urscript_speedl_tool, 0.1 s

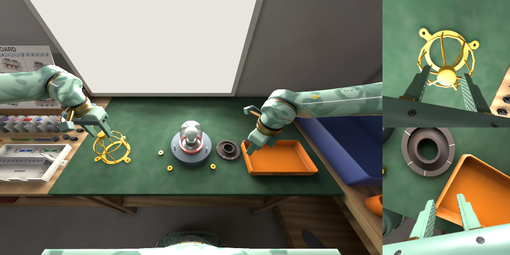R 238 425 263, 1 100 1, 76 -2 65, 35. L -348 387 307, 0 100 0, -100 0 5, 50. Base. Head 0 49. Camera 525, 0 75 66, 100 0 0

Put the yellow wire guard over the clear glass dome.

speedl(in_tool([0.000, 0.000, 0.000, 0.00, 0.00, 0.00]), a=5) # right
rq_move(174) # right
speedl(in_tool([-0.004, 0.000, 0.003, 0.00, 0.00, 0.00]), a=5) # left
rq_move(231) # left
set_base([0.000, 0.000, 0.00])
set_head([0.00, 0.00])
